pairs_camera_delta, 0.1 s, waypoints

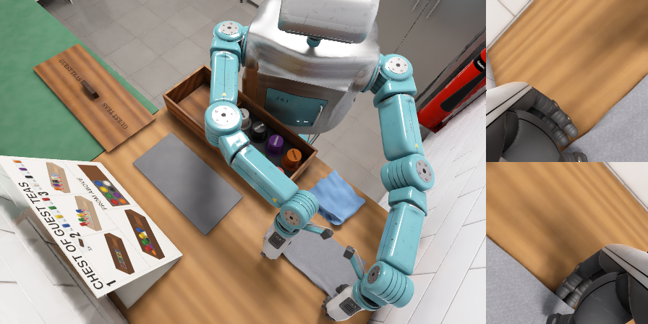R 102 237 796, 16 22 96, -66 75 -6, 19, tips 15 30 124, 21 64 126, 4 64 125. L 248 361 741, 16 23 96, 66 -75 7, 20, tips 15 -29 124, 21 -64 125, 4 -65 125. Base. Camera 844, 3 -43 -90

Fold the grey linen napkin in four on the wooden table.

R: position x=-3 y=-3 z=-13 rotation rx=-3.2 ry=-2.3 rz=+1.0 grip=+5 thumb thumb_x=+0 thumb_y=-2 thumb_z=+0 index index_x=+0 index_y=+2 index_z=+0 middle middle_x=+0 middle_y=+2 middle_z=+0 | L: position x=-3 y=+4 z=-10 rotation rx=-2.8 ry=-2.1 rz=+0.9 grip=+5 thumb thumb_x=+0 thumb_y=+2 thumb_z=+0 index index_x=+0 index_y=-2 index_z=+0 middle middle_x=+0 middle_y=-3 middle_z=+0 | base forward=+0 left=+0 turn_left=+0.0
